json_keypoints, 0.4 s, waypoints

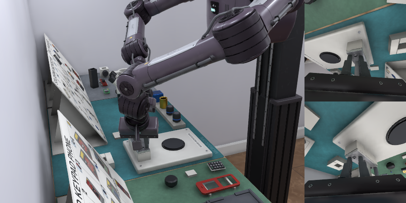R 450 11 72, 29 40 -87, -82 58 -1, 16. L 450 92 72, -20 -46 -87, 92 -40 0, 16. Base. Camera 686 957 595, -28 -88 -39, -95 32 -4
{"right": {"points": [415.5, -36.7, 177.0, 464.6, 0.7, 72.5, 435.3, 21.4, 72.3]}, "left": {"points": [474.1, 147.0, 175.7, 466.0, 85.1, 71.7, 433.2, 99.6, 71.8]}, "base": [0.0, 0.0, 0.000]}

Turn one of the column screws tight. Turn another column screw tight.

{"right": {"points": [467.3, -46.0, 176.5, 466.9, 15.9, 72.2, 432.6, 5.7, 72.4]}, "left": {"points": [423.1, 146.1, 175.5, 467.2, 101.4, 71.6, 435.6, 84.5, 71.7]}}
